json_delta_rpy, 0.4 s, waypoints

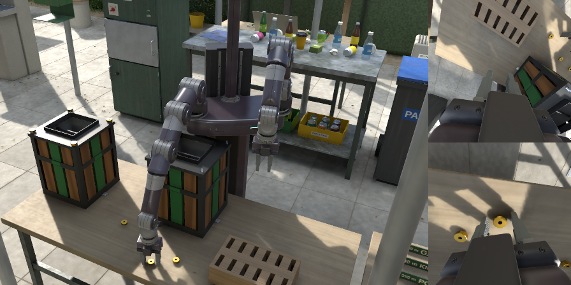R 452 -403 15, 0 0 -100, -28 -96 0, 50. L 415 46 424, 1 0 -100, -25 -97 0, 32. Base. Camera 1691 -348 1323, -85 13 -51, 14 99 2

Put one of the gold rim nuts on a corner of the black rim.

{"right": {"position": {"x": -0.3, "y": 0.0, "z": -1.6}, "rotation": {"roll": -0.1, "pitch": -0.2, "yaw": 0.0}, "grip": 0.11}, "left": {"position": {"x": -0.1, "y": 0.3, "z": 0.0}}, "base": {"forward": -0.1, "left": 0.1, "turn_left": 0.0}}
